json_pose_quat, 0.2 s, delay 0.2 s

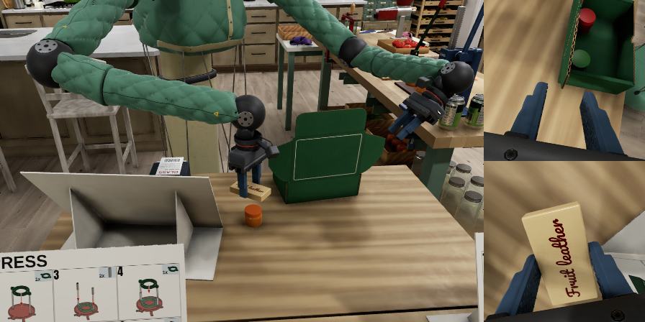R 769 -308 915, 5 -1 -100, 32 -95 3, 50. L 896 137 995, -31 -61 -73, -89 45 0, 36. Base. Camera 1410 -792 1449, -71 51 -49, 59 81 -2
{"right": {"position": [0.769, -0.308, 0.915], "rotation": [0.009, 0.987, 0.160, 0.026], "gripper": 0.050}, "left": {"position": [0.896, 0.137, 0.995], "rotation": [0.312, 0.488, -0.792, 0.193], "gripper": 0.036}, "base": [0.000, 0.000, 0.000]}

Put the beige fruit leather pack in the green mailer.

{"right": {"position": [0.673, -0.266, 0.954], "rotation": [0.014, 0.960, 0.279, 0.025], "gripper": 0.047}, "left": {"rotation": [0.312, 0.488, -0.792, 0.192]}}
